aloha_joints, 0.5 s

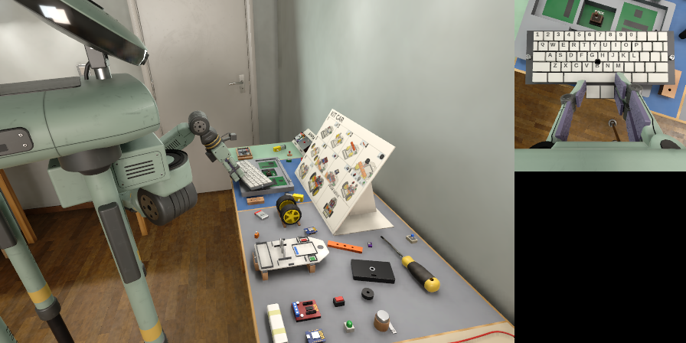R joints -113 72 63 134 91 94 -12, 532 263 62, 46 -3 -89, -7 -100 0, 47. Torso joints 616. Base. Camera 125 -665 555, 43 79 -44, 86 -50 -5
[-1.980, 1.262, 1.106, 2.342, 1.592, 1.645, -0.206, 0.39, 0.616, 0.000, 0.000, 0.000]

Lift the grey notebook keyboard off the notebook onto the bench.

[-2.030, 1.230, 1.140, 2.390, 1.628, 1.641, -0.223, 0.32, 0.616, 0.000, 0.000, 0.000]
